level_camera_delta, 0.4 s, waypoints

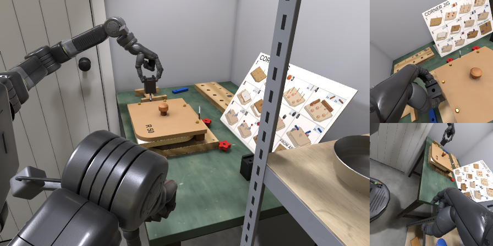R -67 347 288, 0 100 0, 5 0 100, 35, tips 15 12 124, 15 81 125, 6 43 75, -10 40 67, -21 39 59. L -131 322 970, 8 96 -26, -95 -1 -31, 34, tips 15 -20 124, 23 -69 126, 6 -69 125, -10 -43 56, -20 -38 54. Base. Camera 492, 0 47 88, 100 -1 0

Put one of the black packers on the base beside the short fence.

R500500500500500500499t500500500m500500500r500500500l501499500 L500506500499500500485t503473492i498515496m500512496r500500499l501500500 B500500500
